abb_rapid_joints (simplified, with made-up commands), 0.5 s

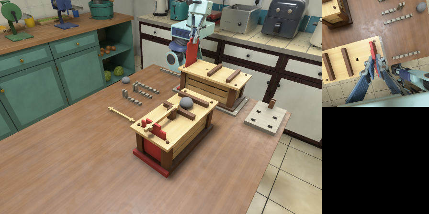R joints 35 14 -25 111 -1 45 31, 262 -419 286, 0 -23 -97, -100 -1 0, 7. Torso joints 393. Base. Camera 787 -1334 625, -50 62 -60, 78 63 0
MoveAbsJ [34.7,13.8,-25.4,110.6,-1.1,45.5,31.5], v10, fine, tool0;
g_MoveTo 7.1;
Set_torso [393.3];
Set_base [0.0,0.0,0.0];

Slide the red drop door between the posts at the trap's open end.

MoveAbsJ [36.1,19.4,-24.3,115.0,1.6,35.8,30.0], v150, fine, tool0;
g_MoveTo 0.0;
